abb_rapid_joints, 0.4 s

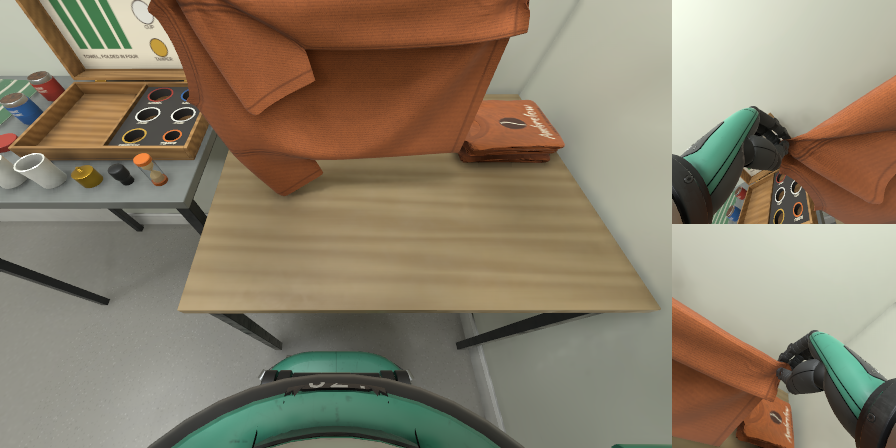R joints 75 64 -38 127 -134 80 -131, 537 -230 371, 50 -1 -87, 87 1 50, 0, tips 17 47 121, 22 60 126, 3 54 125, -12 50 122, -27 52 109. L joints 65 46 -26 128 34 -94 43, 533 196 374, 50 1 -87, -87 0 -50, 0, tips 16 -53 118, 21 -63 126, 3 -53 123, -12 -53 122, -27 -55 109. Torso joints 235. Base. Head 0 50. Camera 133 0 471, 53 0 -85, 0 -100 0
T_ROB_R: MoveAbsJ [74.5,63.8,-37.7,127.0,-134.0,80.1,-130.6], vmax, fine, tool0;
T_ROB_R: g_MoveTo 0.0;
T_ROB_R: Set_thumb [16.6,47.3,121.5];
T_ROB_R: Set_index [22.5,59.5,126.5];
T_ROB_R: Set_middle [3.0,53.6,124.6];
T_ROB_R: Set_ring [-12.4,49.8,122.0];
T_ROB_R: Set_little [-27.3,51.6,109.2];
T_ROB_L: MoveAbsJ [65.4,46.2,-25.9,128.0,34.5,-93.7,43.0], vmax, fine, tool0;
T_ROB_L: g_MoveTo 0.0;
T_ROB_L: Set_thumb [15.6,-52.7,118.0];
T_ROB_L: Set_index [20.8,-63.0,125.9];
T_ROB_L: Set_middle [3.1,-53.4,123.1];
T_ROB_L: Set_ring [-12.3,-52.9,121.6];
T_ROB_L: Set_little [-27.3,-54.8,109.2];
Set_torso [234.6];
Set_base [0.0,0.0,0.0];
Set_head [0.1,50.1];

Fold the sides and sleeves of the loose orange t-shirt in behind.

T_ROB_R: MoveAbsJ [73.1,61.0,-40.5,122.2,-138.4,76.2,-131.6], vmax, fine, tool0;
T_ROB_R: Set_thumb [21.5,81.0,99.3];
T_ROB_R: Set_index [19.1,31.2,113.3];
T_ROB_R: Set_middle [4.4,43.5,119.1];
T_ROB_R: Set_ring [-12.4,49.7,122.0];
T_ROB_R: Set_little [-27.2,51.5,109.3];
T_ROB_L: MoveAbsJ [63.9,44.8,-28.2,123.2,31.0,-88.2,41.8], vmax, fine, tool0;
T_ROB_L: Set_thumb [20.5,-76.9,101.2];
T_ROB_L: Set_index [19.9,-35.2,113.8];
T_ROB_L: Set_middle [4.4,-45.4,119.1];
Set_base [0.0,0.1,0.0];
